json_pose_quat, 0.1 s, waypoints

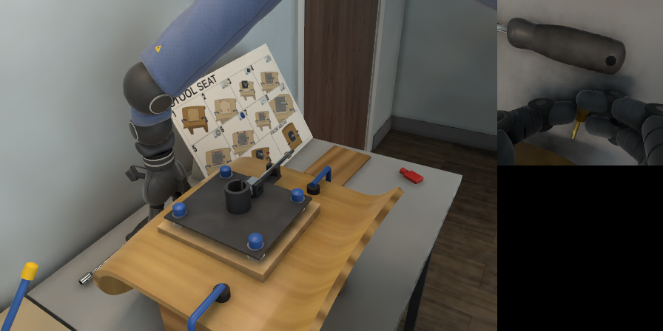R 586 -841 9, -1 0 -100, -65 -76 1, 3, tips 0 -14 158, 15 5 158, -15 16 161. Base. Camera 601 -107 625, -21 -81 -54, -95 29 -7
{"arm": {"position": [0.586, -0.841, 0.009], "rotation": [0.001, 0.938, -0.346, -0.007], "gripper": 0.003, "thumb": [0.000, -0.014, 0.158], "index": [0.015, 0.005, 0.158], "middle": [-0.015, 0.016, 0.161]}, "base": [0.000, 0.000, 0.000]}

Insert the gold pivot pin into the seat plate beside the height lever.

{"arm": {"position": [0.587, -0.842, 0.020], "gripper": 0.000, "thumb": [0.000, -0.009, 0.156], "index": [0.015, 0.006, 0.158], "middle": [-0.015, 0.010, 0.158]}, "base": [0.000, 0.000, -0.001]}
